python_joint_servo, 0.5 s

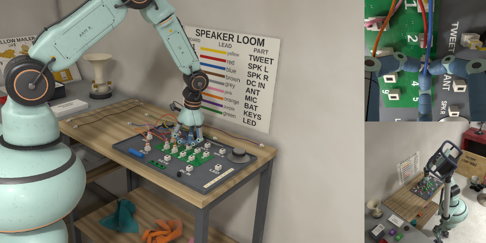R joints 21 43 102 14 33 -3, 462 -154 28, 0 11 -99, 87 -49 -5, 8, tips 0 -15 133, 8 9 133, -8 4 131. Torso joints 306. Base. Camera -412 -900 603, 69 61 -39, 67 -74 2
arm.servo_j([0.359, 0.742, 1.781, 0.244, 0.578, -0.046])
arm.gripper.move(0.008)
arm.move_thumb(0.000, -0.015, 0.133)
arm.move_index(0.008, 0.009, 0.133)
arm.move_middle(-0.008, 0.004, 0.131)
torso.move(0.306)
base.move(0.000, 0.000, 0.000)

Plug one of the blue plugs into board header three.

arm.servo_j([0.395, 0.740, 1.759, 0.327, 0.639, -0.146])
arm.gripper.move(0.000)
arm.move_thumb(0.000, -0.011, 0.131)
arm.move_index(0.005, 0.003, 0.130)
arm.move_middle(-0.009, 0.005, 0.131)
